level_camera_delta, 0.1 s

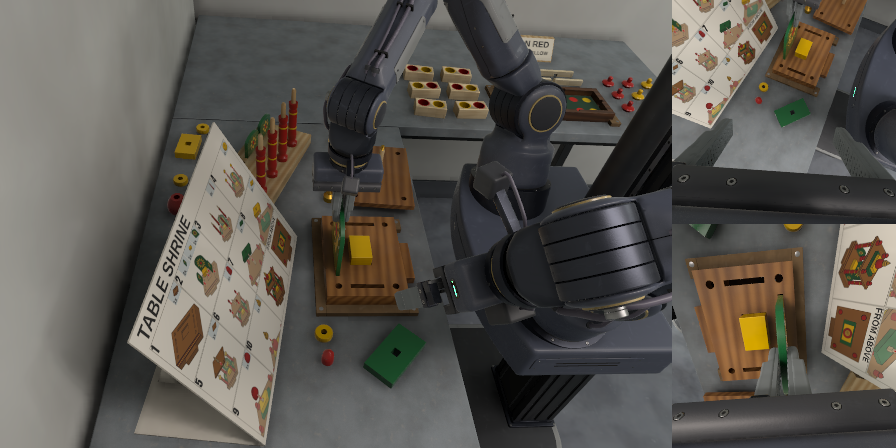R 71 644 648, 0 100 1, -100 0 -7, 7. L 177 462 359, -20 85 48, 93 0 37, 110. Base. Camera 1587, 7 72 69, 100 -10 0

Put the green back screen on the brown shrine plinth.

R500506500500500500493 L500500500 B500500500
